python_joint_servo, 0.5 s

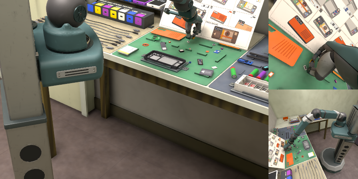R joints -33 68 67 5 1, 662 407 14, 3 3 -100, 85 53 4, 2, tips 18 34 107, 18 58 108, 6 44 66. Torso joints 694. Base. Camera -100 -1131 767, 26 82 -51, 95 -30 0
arm.servo_j([-0.573, 1.194, 1.176, 0.083, 0.023])
arm.gripper.move(0.002)
arm.move_thumb(0.018, 0.034, 0.107)
arm.move_index(0.018, 0.058, 0.108)
arm.move_middle(0.006, 0.044, 0.066)
torso.move(0.694)
base.move(0.000, 0.000, 0.000)

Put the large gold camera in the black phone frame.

arm.servo_j([-0.573, 1.167, 1.211, 0.075, 0.026])
arm.gripper.move(0.000)
arm.move_thumb(0.018, 0.037, 0.105)
arm.move_index(0.019, 0.056, 0.106)
